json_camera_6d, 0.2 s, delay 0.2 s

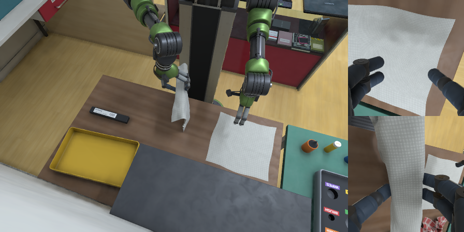R 26 -120 870, 48 43 77, 88 -20 -44, 35, tips 0 -26 145, 12 27 147, -12 26 147. L 285 0 905, -6 69 72, 30 -68 67, 60, tips 0 39 146, 12 -38 146, -12 -38 147. Base. Camera 902, -2 -48 -88
{"right": {"position": [0.026, -0.120, 0.870], "rotation": [0.038, -0.880, 0.473, 0.878, -0.197, -0.437], "gripper": 0.035, "thumb": [0.000, -0.026, 0.145], "index": [0.012, 0.027, 0.147], "middle": [-0.012, 0.026, 0.147]}, "left": {"position": [0.285, 0.000, 0.905], "rotation": [-0.954, -0.250, 0.167, 0.296, -0.678, 0.673], "gripper": 0.060, "thumb": [0.000, 0.039, 0.146], "index": [0.012, -0.038, 0.146], "middle": [-0.012, -0.038, 0.147]}, "base": [0.000, 0.000, 0.000]}

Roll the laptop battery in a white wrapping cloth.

{"right": {"position": [0.028, -0.127, 0.873], "rotation": [0.261, -0.852, 0.453, 0.841, -0.030, -0.540], "gripper": 0.021, "thumb": [0.000, -0.008, 0.139], "index": [0.012, 0.011, 0.142], "middle": [-0.012, 0.011, 0.142]}, "left": {"position": [0.285, 0.000, 0.905], "rotation": [-0.954, -0.250, 0.167, 0.296, -0.678, 0.673], "gripper": 0.060, "thumb": [0.000, 0.039, 0.145], "index": [0.012, -0.037, 0.146], "middle": [-0.012, -0.038, 0.147]}, "base": [0.000, 0.000, 0.000]}
